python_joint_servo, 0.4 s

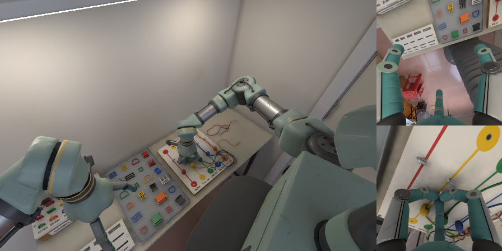R joints 82 41 -111 104 -126 78 -40, 460 -216 780, 0 0 -100, -8 -100 0, 5, tips 0 -11 131, 7 6 131, -9 7 130. L joints 111 42 -93 120 -108 112 -48, 405 172 1070, 0 0 -100, 0 -100 0, 142, tips 0 82 147, 71 -41 147, -71 -41 147. Torso joints 366. Base. Camera 159 149 1537, 43 -54 -73, -78 -62 -1
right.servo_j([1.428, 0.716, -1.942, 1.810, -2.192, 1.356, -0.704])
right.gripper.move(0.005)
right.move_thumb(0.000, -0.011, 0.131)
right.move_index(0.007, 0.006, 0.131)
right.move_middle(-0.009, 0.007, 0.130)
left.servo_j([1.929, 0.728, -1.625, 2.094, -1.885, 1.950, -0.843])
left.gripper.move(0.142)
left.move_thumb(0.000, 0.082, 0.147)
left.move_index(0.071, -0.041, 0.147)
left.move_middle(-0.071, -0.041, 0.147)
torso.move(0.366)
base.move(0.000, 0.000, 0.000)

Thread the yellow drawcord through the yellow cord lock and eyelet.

right.servo_j([1.417, 0.701, -1.931, 1.748, -2.164, 1.345, -0.731])
right.gripper.move(0.001)
right.move_thumb(0.000, -0.009, 0.130)
right.move_index(0.006, 0.004, 0.130)
right.move_middle(-0.009, 0.005, 0.129)
